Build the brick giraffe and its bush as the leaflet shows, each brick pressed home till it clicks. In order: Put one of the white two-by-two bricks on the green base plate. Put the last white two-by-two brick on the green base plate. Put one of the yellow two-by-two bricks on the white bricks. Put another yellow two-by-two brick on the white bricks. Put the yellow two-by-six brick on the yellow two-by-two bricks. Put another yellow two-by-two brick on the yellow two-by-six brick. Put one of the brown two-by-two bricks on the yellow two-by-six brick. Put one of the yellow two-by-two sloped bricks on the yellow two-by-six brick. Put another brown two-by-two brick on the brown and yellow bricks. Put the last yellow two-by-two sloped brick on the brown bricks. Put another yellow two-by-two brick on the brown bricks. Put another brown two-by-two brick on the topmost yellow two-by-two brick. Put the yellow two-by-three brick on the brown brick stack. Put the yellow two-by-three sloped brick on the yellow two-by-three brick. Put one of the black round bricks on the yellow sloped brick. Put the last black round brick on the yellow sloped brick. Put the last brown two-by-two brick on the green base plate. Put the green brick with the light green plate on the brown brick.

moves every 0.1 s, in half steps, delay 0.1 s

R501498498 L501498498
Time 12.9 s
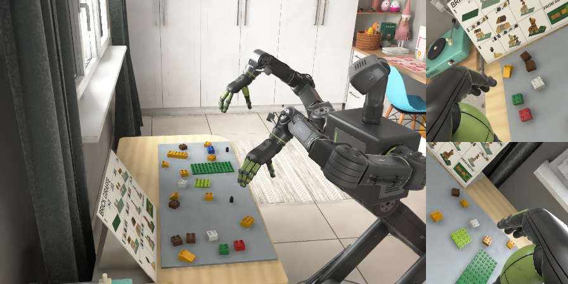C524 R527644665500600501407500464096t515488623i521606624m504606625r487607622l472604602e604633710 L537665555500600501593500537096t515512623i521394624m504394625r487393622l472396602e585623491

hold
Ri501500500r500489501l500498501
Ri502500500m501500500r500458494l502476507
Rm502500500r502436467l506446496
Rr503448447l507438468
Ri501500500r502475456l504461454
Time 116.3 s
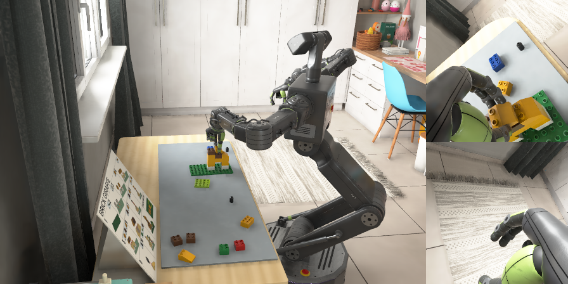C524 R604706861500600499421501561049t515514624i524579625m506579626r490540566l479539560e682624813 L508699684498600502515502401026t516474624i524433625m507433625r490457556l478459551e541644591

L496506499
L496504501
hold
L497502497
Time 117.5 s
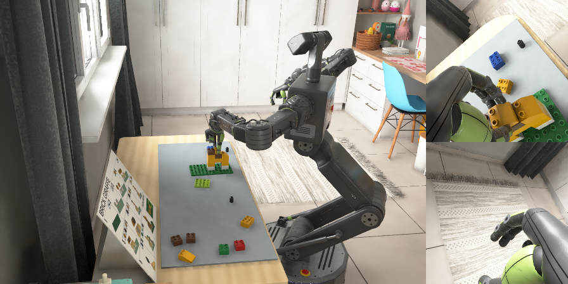C524 R604706861500600499421501561049t515514624i524579625m506579626r490540566l479539560e682624813 L508700684498600502515502401026t516474624i524433625m507433625r490457556l478459551e541645592

L499522498
L499522498t503471490
Lt503470489m499513495
Lt503468488i498515495m499514494
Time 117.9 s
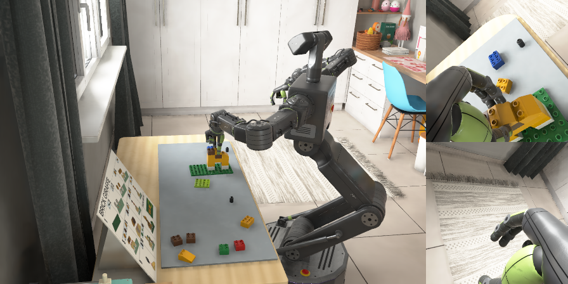C524 R605706861500600499421501561049t515514624i524579625m506579626r490540566l479539560e682624813 L508701684498600502515503401025t516474624i524433625m507433624r490457556l478459551e541645592

Li498516495m499515494
Lt502475492i498512497m499511496
L497510497t501491498i499504499m500504499
L495502496t500501500i500499500m500499500
L495500496t500503500i500497500m500497500
L497496497t500501500i500499500m500499500
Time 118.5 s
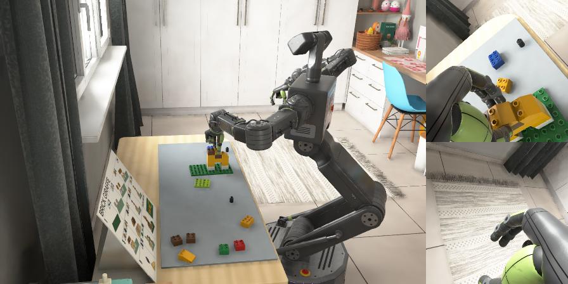C524 R604706861500600499421501561049t515514624i524579625m506579626r490540566l479539560e682624813 L507700684498600502515502401030t516476624i524431625m507431625r490457556l478459551e541645592

L499484498t500502500i500498500m500498500
L498468501500498500500t500509500i500491500m500492500r500501502l500501502
L497450510500488500500m500491500r500503503l500501504
L495438517498478499500r500502506l500501503
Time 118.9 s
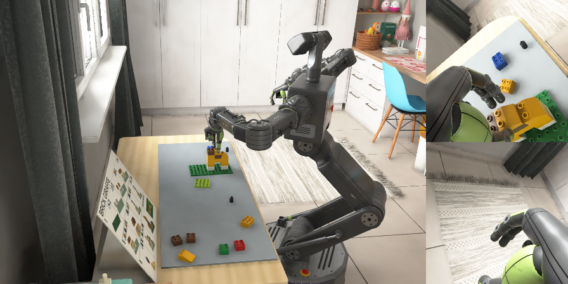C524 R604706861500600499421501561049t515514624i524579625m506579626r490540566l479539560e682624813 L507694684498600502519502402044t516483624i524424625m507424625r490459558l478459553e541644592

L490438533498470499500r500501504l501501505e475476520
L488448549500466500500e461470532
L486480561500464500500r500500502l501501504e448472547
L485516564498464499500r500500502l500500502e442476556
